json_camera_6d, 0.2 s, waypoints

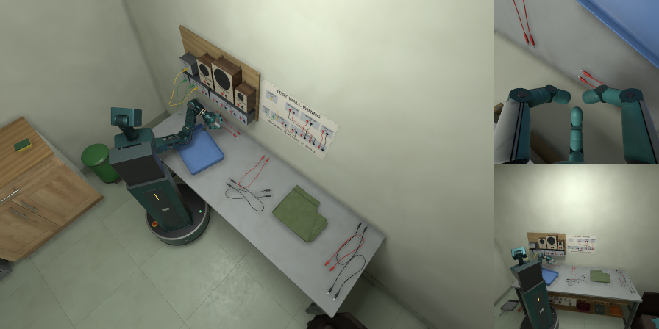R -187 -271 1855, 60 39 70, -47 -53 70, 21, tips 0 -19 136, 16 9 137, -17 10 136. Base. Camera 1620, 0 -52 -86
{"arm": {"position": [-0.187, -0.271, 1.855], "rotation": [-0.646, 0.752, 0.131, -0.474, -0.529, 0.704], "gripper": 0.021, "thumb": [0.000, -0.019, 0.136], "index": [0.016, 0.009, 0.137], "middle": [-0.017, 0.010, 0.136]}, "base": [0.000, 0.000, 0.000]}

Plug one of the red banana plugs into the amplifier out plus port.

{"arm": {"position": [-0.159, -0.264, 1.914], "rotation": [-0.627, 0.778, -0.021, -0.591, -0.459, 0.663], "gripper": 0.021, "thumb": [0.000, -0.020, 0.136], "index": [0.016, 0.009, 0.137], "middle": [-0.016, 0.010, 0.136]}, "base": [0.000, 0.000, 0.000]}
